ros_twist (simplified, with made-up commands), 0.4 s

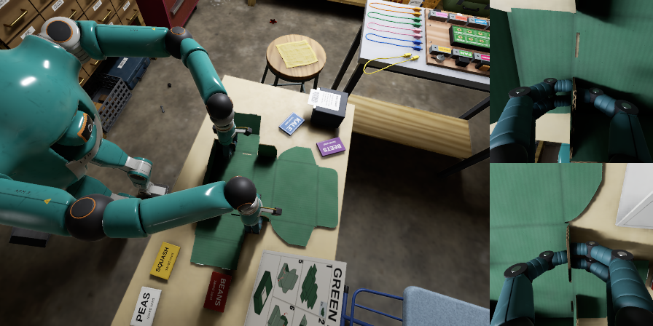R 735 -123 49, 21 1 -98, 3 -100 0, 0, tips 0 -10 129, 12 4 131, -12 4 130. L 599 113 19, 8 0 -100, 3 -100 0, 0, tips 0 10 129, 12 -5 131, -12 -5 129. Base. Camera 724 -275 769, -8 41 -91, 98 19 0

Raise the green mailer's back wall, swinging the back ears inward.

right_twist: {linear: {x: -0.028, y: 0.003, z: 0.005}, angular: {x: 0.05, y: -0.52, z: 0.00}}
right_gripper: {position: 0.000}
right_thumb: {thumb_x: 0.000, thumb_y: 0.000, thumb_z: 0.000}
right_index: {index_x: 0.000, index_y: 0.000, index_z: 0.000}
right_middle: {middle_x: 0.000, middle_y: 0.000, middle_z: 0.000}
left_twist: {linear: {x: 0.000, y: 0.000, z: 0.000}, angular: {x: 0.00, y: 0.00, z: 0.00}}
left_gripper: {position: 0.000}
left_thumb: {thumb_x: 0.000, thumb_y: 0.000, thumb_z: 0.000}
left_index: {index_x: 0.000, index_y: 0.003, index_z: -0.003}
left_middle: {middle_x: 0.000, middle_y: -0.002, middle_z: 0.004}
cmd_vel: {linear: {x: 0.000, y: 0.000}, angular: {z: 0.000}}
